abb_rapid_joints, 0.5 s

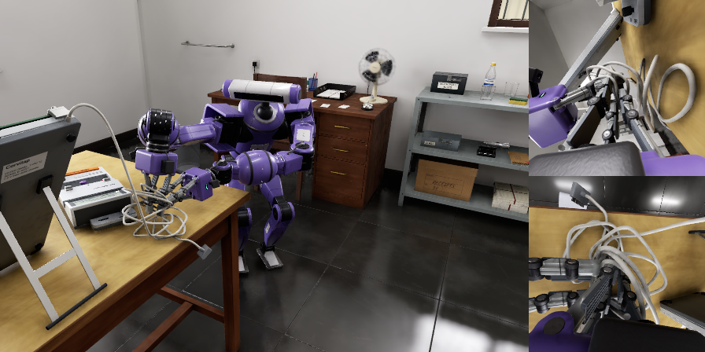R joints 128 79 -48 53 66 -106 -37, 786 -508 847, 19 -19 -96, 55 -79 26, 5. L joints 132 12 -74 65 0 -28 -9, 750 -470 847, 60 -80 -3, 2 6 -100, 9. Torso joints 102. Camera 1815 -474 1376, -88 26 -40, 28 96 1
T_ROB_R: MoveAbsJ [127.9,79.0,-48.0,53.5,65.7,-105.7,-37.0], vmax, fine, tool0;
T_ROB_R: g_MoveTo 5.4;
T_ROB_L: MoveAbsJ [132.0,12.0,-74.2,64.5,-0.1,-27.5,-9.4], vmax, fine, tool0;
T_ROB_L: g_MoveTo 9.4;
Set_torso [102.5];

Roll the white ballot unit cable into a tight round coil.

T_ROB_R: MoveAbsJ [129.9,78.0,-48.2,52.3,64.9,-107.5,-37.3], vmax, fine, tool0;
T_ROB_R: g_MoveTo 7.9;
T_ROB_L: MoveAbsJ [132.0,12.2,-74.6,64.9,0.5,-26.8,-9.5], vmax, fine, tool0;
T_ROB_L: g_MoveTo 5.1;
